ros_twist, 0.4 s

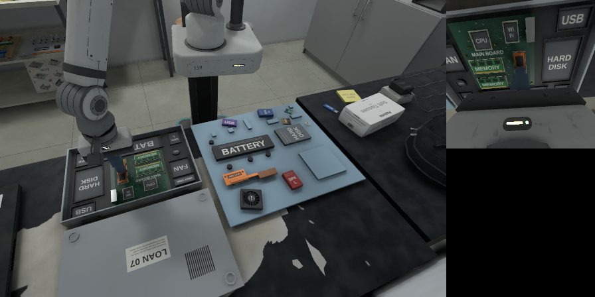R 551 -295 35, 0 0 -100, 18 -98 0, 0. Base. Camera 942 -93 536, -64 13 -76, 17 99 3

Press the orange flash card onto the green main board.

twist: {linear: {x: -0.001, y: 0.000, z: -0.037}, angular: {x: 0.00, y: 0.00, z: 0.00}}
gripper: {position: 0.000}
cmd_vel: {linear: {x: 0.000, y: 0.000}, angular: {z: 0.000}}
